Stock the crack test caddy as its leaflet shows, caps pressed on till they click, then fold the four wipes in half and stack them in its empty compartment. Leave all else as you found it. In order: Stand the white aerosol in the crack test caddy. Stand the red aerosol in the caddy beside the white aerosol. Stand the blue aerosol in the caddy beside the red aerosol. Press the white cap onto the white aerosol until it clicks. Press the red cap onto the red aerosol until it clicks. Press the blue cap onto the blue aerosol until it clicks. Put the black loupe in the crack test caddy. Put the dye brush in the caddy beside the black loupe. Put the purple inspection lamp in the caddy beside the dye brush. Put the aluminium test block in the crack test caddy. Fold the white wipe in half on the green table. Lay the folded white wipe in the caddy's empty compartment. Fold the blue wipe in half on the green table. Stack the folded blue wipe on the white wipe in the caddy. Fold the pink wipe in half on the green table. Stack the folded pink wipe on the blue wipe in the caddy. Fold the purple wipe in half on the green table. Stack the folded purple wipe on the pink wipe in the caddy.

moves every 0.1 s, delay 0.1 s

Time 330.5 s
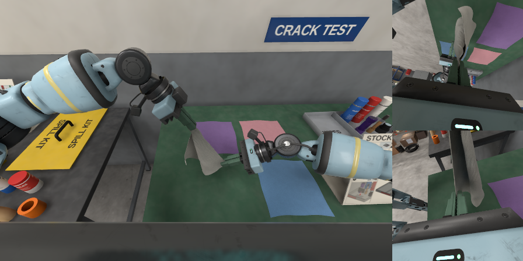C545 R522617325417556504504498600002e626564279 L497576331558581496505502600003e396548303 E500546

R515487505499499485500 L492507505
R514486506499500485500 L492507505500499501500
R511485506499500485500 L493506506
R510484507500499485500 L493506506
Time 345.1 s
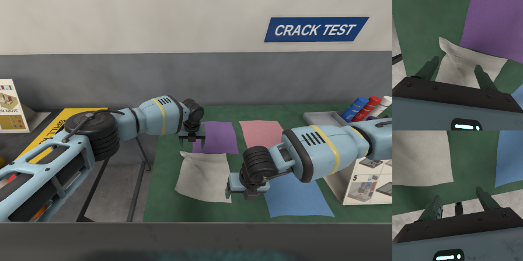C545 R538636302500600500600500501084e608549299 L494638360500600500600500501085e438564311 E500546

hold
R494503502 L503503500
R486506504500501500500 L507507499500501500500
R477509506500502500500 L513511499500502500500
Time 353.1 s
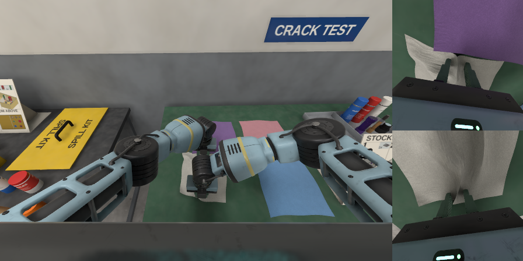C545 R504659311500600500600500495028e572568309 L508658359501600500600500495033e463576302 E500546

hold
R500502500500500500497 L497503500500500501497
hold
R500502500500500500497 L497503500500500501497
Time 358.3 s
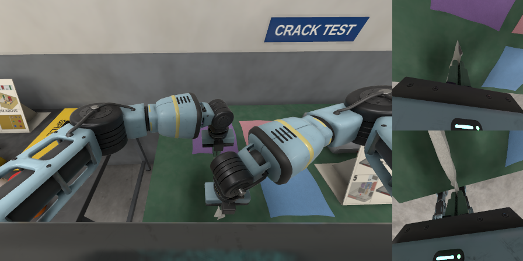C545 R520625290507600500600493501003e587547309 L520625339507600500600493502003e444559311 E500546

R517511474500500492500 L516511474500500493500
R514511475500500493500 L514511475500500493500
R505513481500500493500e479510505 L505513482500500493500
R495515489500500493500 L495516489500500493500
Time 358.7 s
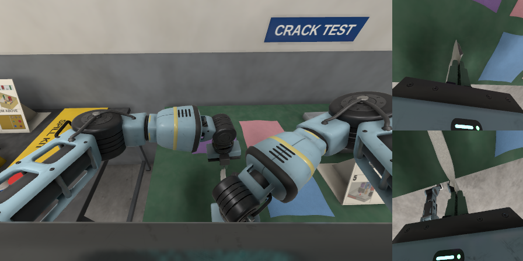C545 R528631278519598500598481501003e583551310 L527630327519598501598481501003e443563311 E500546

R487515496500500493500 L487516495499500493500
R484515499500500494500 L484515498499500494500
R484515500500500495500 L484514500500500495500
R484515499500500496500 L485515499500501495500
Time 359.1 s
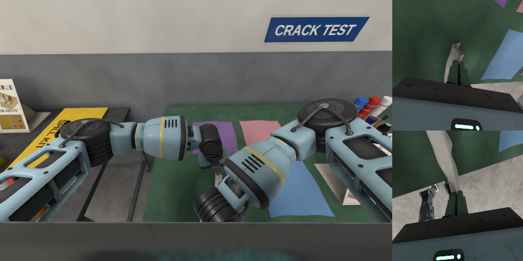C545 R523637276529596501596471501003e571556312 L522637325528596500596472502003e434568310 E500546

R484514499500500496500 L485515500500501495500
R484514500500500495500 L484515500500500495500
R484515500500500495500 L483515500500500495500
R484515500500500495500 L483515500500500495500
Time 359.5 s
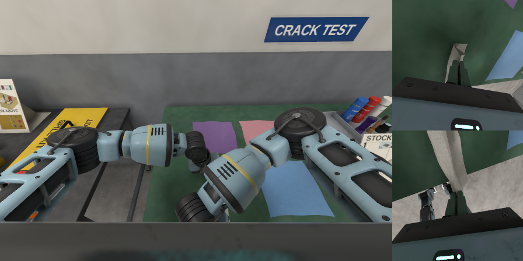C545 R515644276535594501594465501003e559562311 L515643325535594500594465501003e424573307 E500546

R484514500500500495500 L484514500500500495500
R484514500500500495500 L485514499500500495500
R484514500500500495500 L484515499500500495500
R484514500500500495500 L484515499500500495500
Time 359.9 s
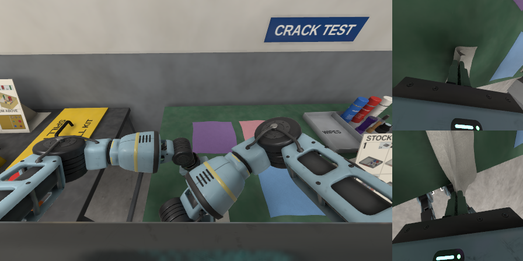C545 R508650276542591500591458501003e548568309 L508649325542591500591458501003e415578304 E500546

R486513500500500496500 L486513500500500495500e484505492
R489510499500500497500 L489510500500500496500
R494506500 L493506500
hold
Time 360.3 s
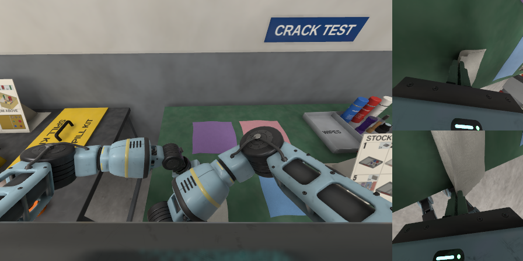C545 R503655275548588500588452501003e540572306 L503654325548588500588452501003e408580300 E500546

hold
hold
R498499500500500499511 L499499500500500500511
R496498500500500499525 L497498500500500500524
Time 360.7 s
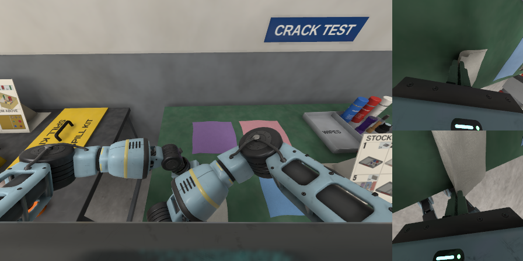C545 R503655276548588500588452501003e539573305 L502655325548588500588452501003e407581300 E500546

R495498500 L496498500
R496497500500500500516 L496498500500500500514
R495494500 L495495500
R493490500500500500506 L493491500500500500506
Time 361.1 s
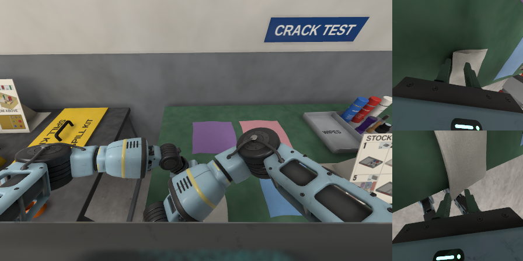C545 R501654276548588500588452501033e538573305 L500654325548588500588452501032e406580299 E500546

R491484500 L490485500
R491480501500500501503 L487481500500499499503
R499480505500500505500 L485483500500497499500
R510483509500500509503 L484489499501494499500
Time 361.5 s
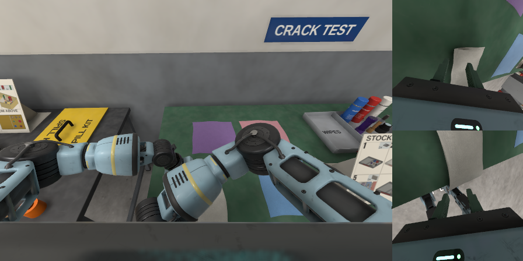C545 R497647276547588501588453501042e536569306 L496647325548588501588452502041e401577299 E500546

R523486515500500513500 L482493500502489499500
R531486518500500517503 L479495500502485498505
R534486519500500518500 L477497499503483497500
R535486519500499518503e577479500 L476498499503482497503
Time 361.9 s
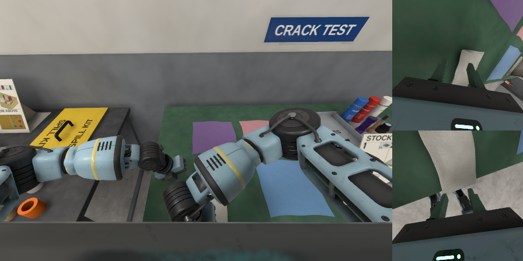C545 R508640282527596501596473501048e555562311 L487644325549586512585450516046e391575294 E500546

R536487519500499518500e581480491 L475498499503482497500
R538488518500500517500e581483481 L475498499503482497500
R543491517500500511500 L475498499503482497500
R549493516 L474498499503482498505
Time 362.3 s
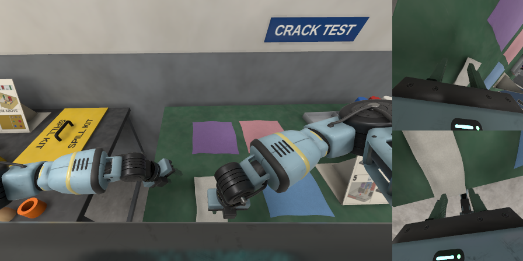C545 R524635290501600500600499501051e590554308 L476643324547583529575445536049e381577284 E500546

R552495515 L473498499503482498500
R552497514e547486467 L474498499503482497500
R553497514e543486464 L474498499503482497500
R552497514e539489461 L474498499503482497505
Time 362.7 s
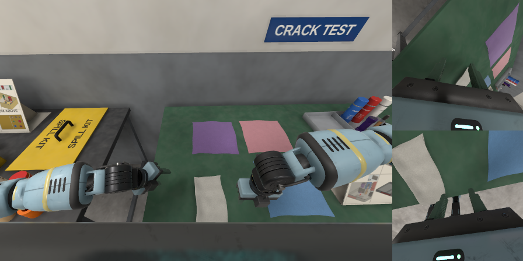C545 R546633297499600500600501502051e615548294 L465642324540580545561440552054e373580273 E500546

R548498513 L474498499503482497500
R542498512500500499500 L473498498503482498503
R531499508 L473499498503483498500
R520499506 L473498498503483497500
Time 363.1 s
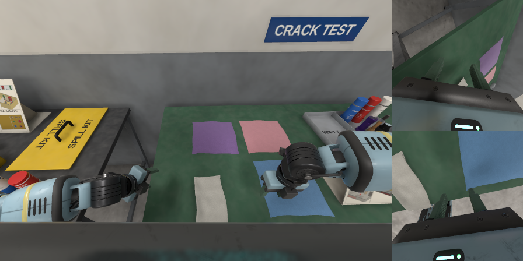C545 R565632302500600500600500502051e630545278 L453641323529576557543436564062e368580264 E500546

R509499503 L473498498503482497500
R503500501 L473498498503482498505
L472498498503482498500
R500500500 L473497498503482497500
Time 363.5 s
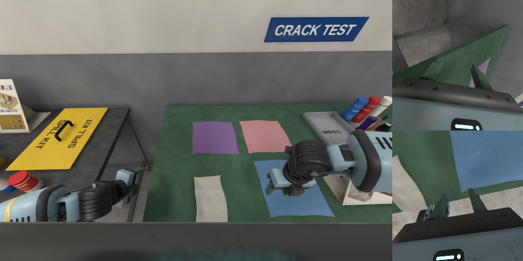C545 R569632303500600500600500502051e633544273 L441640322516573567522432570067e364580256 E500546

L475498498503484498500
L478499498502486498503e496495494
L484499498501490498500
L490499499501493499500
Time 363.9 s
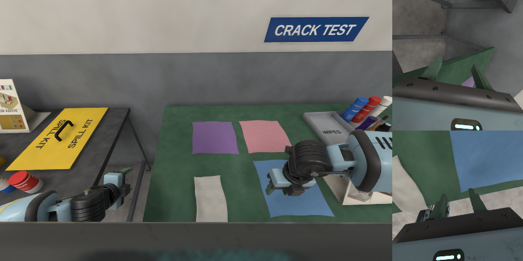C545 R569631303500600500600500502051e633544273 L431640321503570571503429570070e362579252 E500546

L495500499
hold
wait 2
B500499500
B498497500
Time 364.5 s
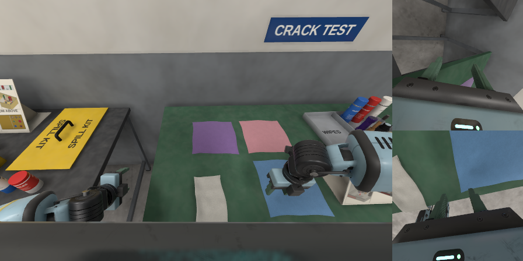C545 R569632303500600500600500502051e632544274 L429639321500570572500428570070e362578251 E500546

B497493500
B495488500
B493484500
B492481499
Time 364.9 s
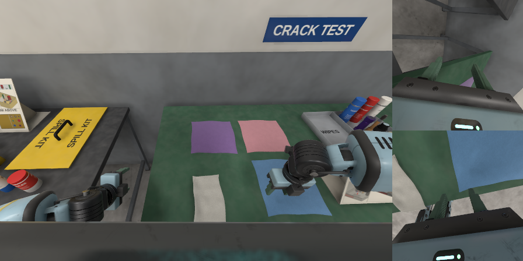C545 R569631303500600500600500502051e633544273 L429640321500570572500428570070e362578251 E500546

B490478499
B489475499
B488472500
B487469500
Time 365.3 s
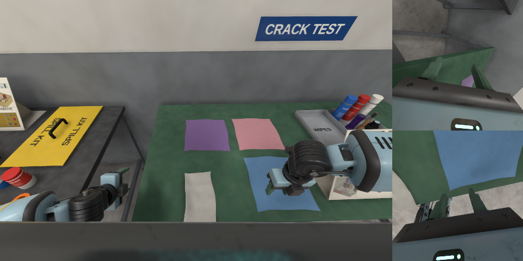C545 R569632303500600500600500502051e633544273 L429640321500570572500428570070e362578251 E500546

B485467499
B485466499
B484464499
B484462499
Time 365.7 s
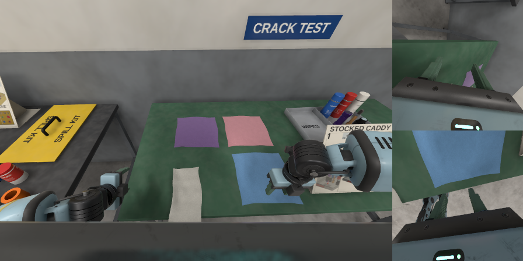C545 R569632303500600500600500502051e632544274 L429639321500570572500428570070e362578251 E500546

B483462499
B483462499
B483462499
B483462499
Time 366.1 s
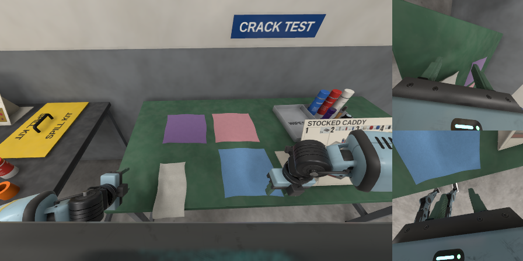C545 R569632303500600500600500502051e632544273 L429639321500570572500428570070e361578251 E500546

B484463499
B485464499
B485466499
B486468500
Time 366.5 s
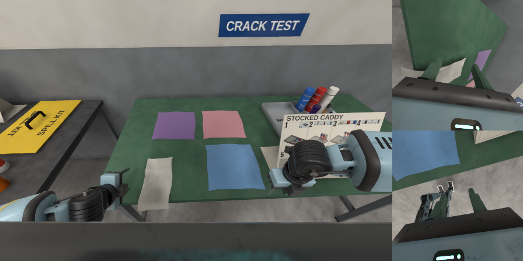C545 R569632303500600500600500502051e632544274 L429639321500570572500428570070e361578251 E500546

B487470500
B488473499
B489476499
B491479500
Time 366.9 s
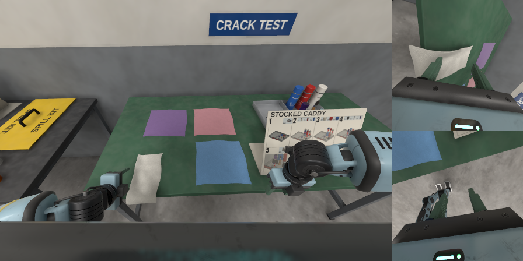C545 R569632303500600500600500502051e632544274 L429639321500570572500428570070e361578251 E500546

B493482500
B494486499
B495490499
B497494500
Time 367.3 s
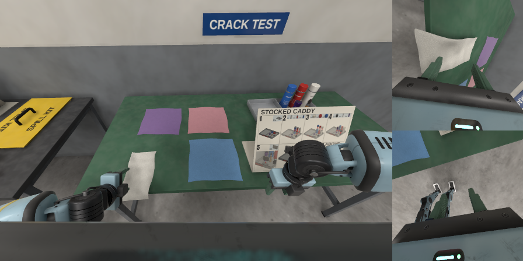C545 R569632303500600500600500502051e633544273 L429639321500570572500428570070e362578251 E500546

hold
hold
hold
hold
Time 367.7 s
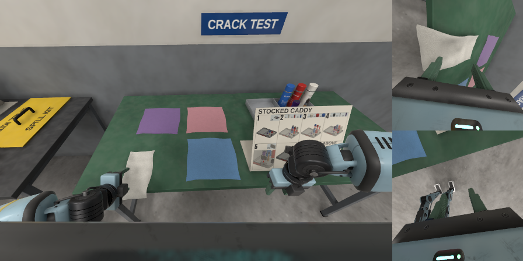C545 R569632303500600500600500502051e632544274 L429639321500570572500428570070e362578251 E500546

hold
L501501494502500500500
L501504488503500500500
L501506481505499500500
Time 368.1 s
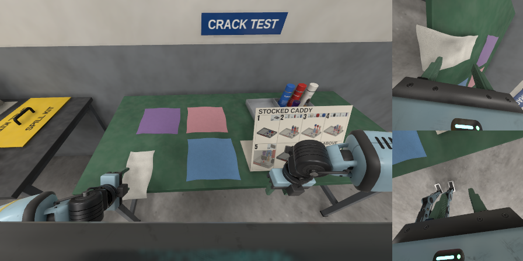C545 R569632303500600500600500502051e632544274 L429640320500569572500428569070e361578250 E500546

L501507476507499500500
L502508473508499500500
L503508473508499500500
L503509473509499500500
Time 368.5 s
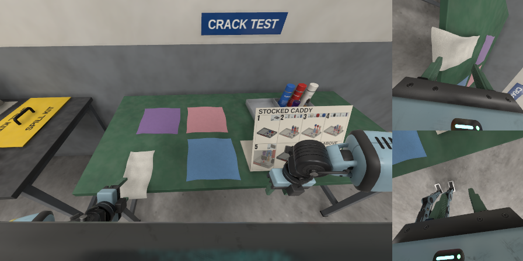C545 R569632303500600500600500502051e632544274 L430643311499562578499422562070e361581245 E500546

L502510474509499500497
L501511478509499500500
L501512484509500501496
L501515492509500501500
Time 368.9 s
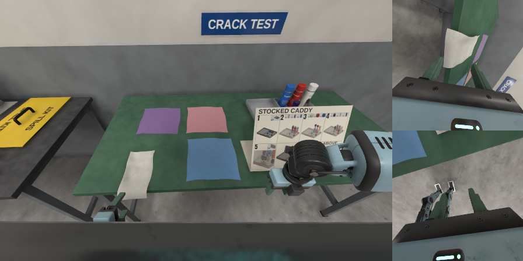C545 R569632303500600500600500502051e632544274 L430647300498551586498414551067e363586238 E500546

L501516499510500500497
L501515502508500500500
L500512503506500500500
L500506502504500500500
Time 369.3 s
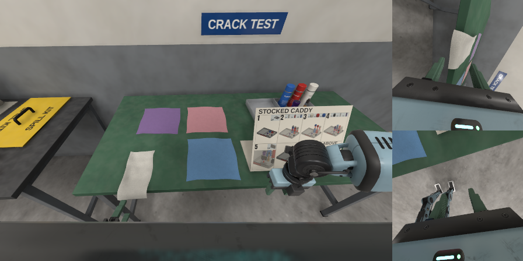C545 R569632303500600500600500502051e632544273 L431653298497539592499408539061e367592236 E500546

L500502500
hold
hold
L499502502505500500504e504504503
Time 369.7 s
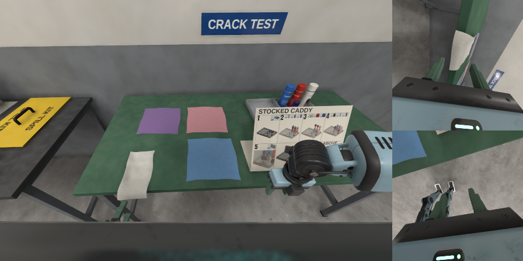C545 R569632303500600500600500502051e632544274 L431655298497536593499407536061e368594236 E500546

L499505503511500500509
L499507504516500501500
L499507503518500501505
L499505504517500500500
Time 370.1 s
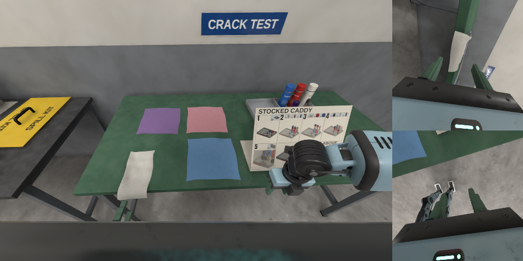C545 R569632304500600500600500502051e632544274 L430658300497519598500402519074e371598236 E500546

L499504506514501500500
L499503510508500500500
L500502513
L500501514
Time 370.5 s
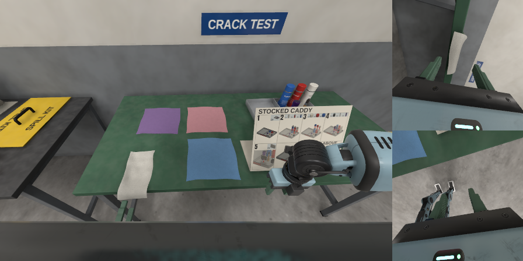C545 R569632304500600500600500502051e632544274 L430659303497502600500400502075e377604237 E500546

L500501513
L499500513
L499500514
L500501513
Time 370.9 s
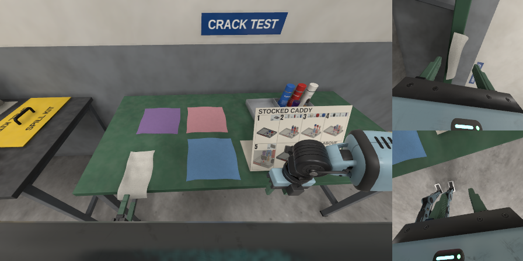C545 R569632304500600500600500502051e632544274 L430659309497502600500400502075e377605239 E500546

L500501511
L500500506
hold
hold
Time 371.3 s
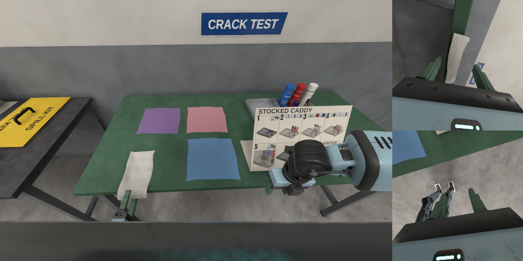C545 R569632304500600500600500502051e632544274 L430660313497502600500400502075e378605241 E500546

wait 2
L500499500500500500488
L500499499500500500476
L500499499
L500498498500500500477
L500497497
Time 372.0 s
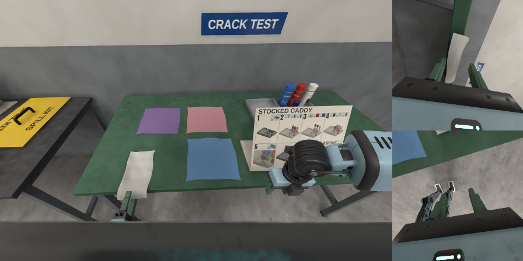C545 R569632304500600500600500502051e632544274 L430659313497502600500400502050e378605240 E500546

L500497497500500500490
L500497497
L500497497
hold
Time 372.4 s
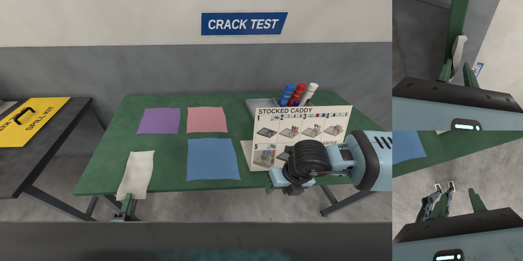C545 R569632304500600500600500502051e632544274 L430658311497502600500400502028e377604240 E500546

L500499500
L500500500500500500494
L500499500
hold
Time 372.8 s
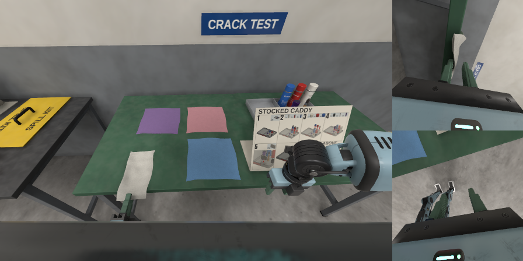C545 R569632304500600500600500502051e632544274 L430657311497502600500400502022e377604240 E500546

L500499503
L500500505e500499506
L500500506
L500500505
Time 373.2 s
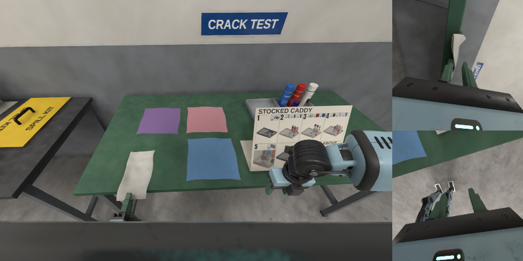C545 R569632304500600500600500502051e632544274 L430657312497502600500400502022e377603241 E500546

hold
hold
hold
L500502500500500500489
L500504500500500500478
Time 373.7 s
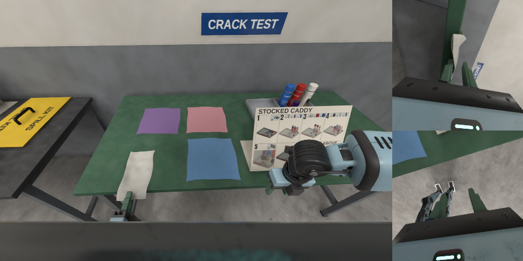C545 R569632304500600500600500502051e632544274 L430657313497502600500400502022e377603241 E500546

L500505500
L500504500
hold
hold
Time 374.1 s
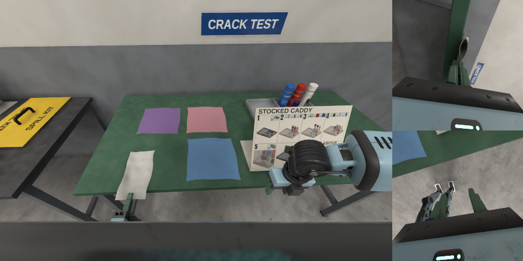C545 R569632304500600500600500502051e632544274 L430659313497502600500400502003e378604241 E500546

hold
L500494501496500500500
L500488502491500500500
L499482504488500500500
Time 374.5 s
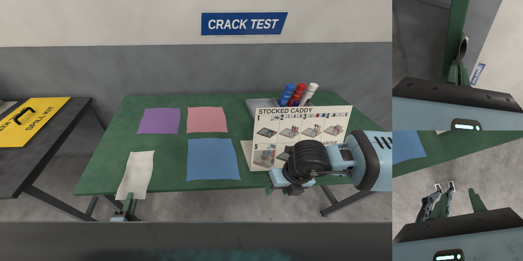C545 R569632303500600500600500502051e632544274 L430657314497506600500400506003e377603241 E500546

L498479506485500500500
L497477509484500500500
L496477511484500499500
L495477513483500499500
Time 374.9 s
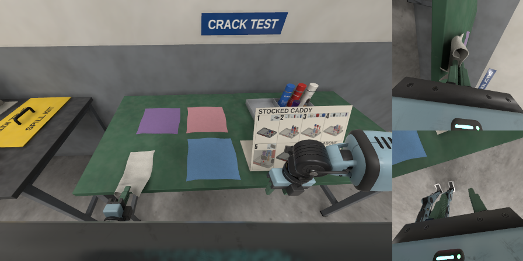C545 R569632304500600500600500502051e632544274 L429648316497528596499404528003e369594242 E500546

L495476515481500500500
L494475515481500500500
L494475515481500499500
L494476514481499499500
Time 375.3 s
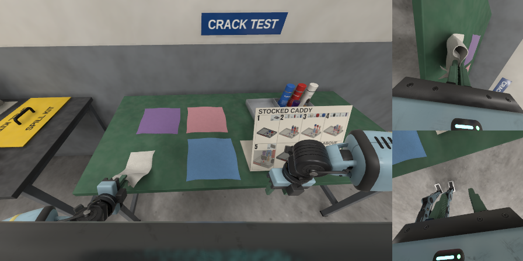C545 R569632304500600500600500502051e632544274 L426637323498553585499415553003e362582246 E500546

L493476513481499499500
L492475512482497498500
L492475511483495497500e498480516
L491475510484493495500
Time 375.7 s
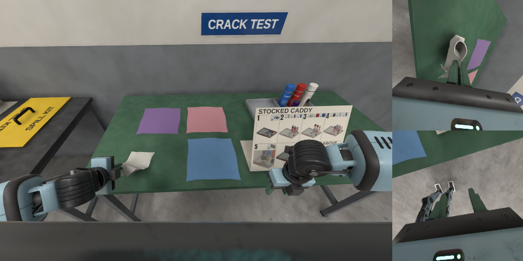C545 R569632304500600500600500502051e632544274 L423626329497573568495432573003e359572252 E500546

L490474510485490494500
L490473509485489494500
L490473509485489494500
L490473509485490494500
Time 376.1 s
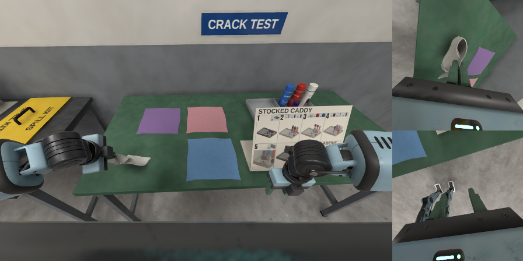C545 R569632304500600500600500502051e632544274 L419614333496587550480450584003e359565258 E500546

L489473509485490494500
L487474507485489494500
L484476504487489494500
L480478501490487495500
